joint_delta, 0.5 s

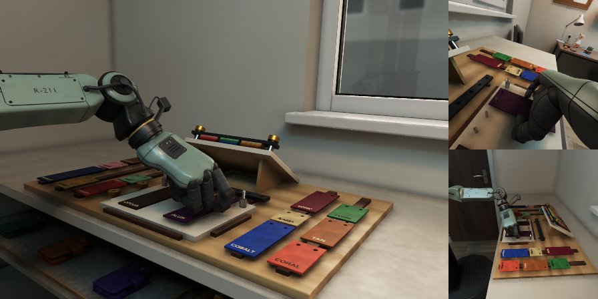R joints 25 -5 96 -37 -70 97, 450 -292 31, 35 -12 -93, -31 -95 1, 29, tips 22 23 131, 22 89 130, 8 54 78, -14 51 70. Torso joints 762. Camera -167 -533 277, 93 31 -20, 32 -95 3

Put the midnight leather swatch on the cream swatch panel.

R498500510502491495504t498497505i499505507m500499509r500499508
